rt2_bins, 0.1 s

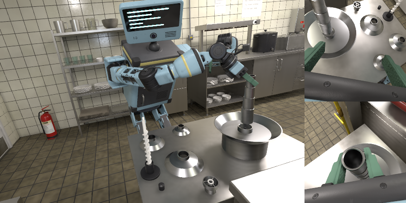R 641 216 345, 44 60 -67, 80 -59 0, 34. L 437 245 365, 46 -54 -71, -77 -64 -2, 110. Base. Camera 1120 -456 568, -87 35 -35, 41 91 -10

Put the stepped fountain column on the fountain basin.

0 128 128 127 128 128 128 200 128 128 128 128 128 128 0 128 128 128
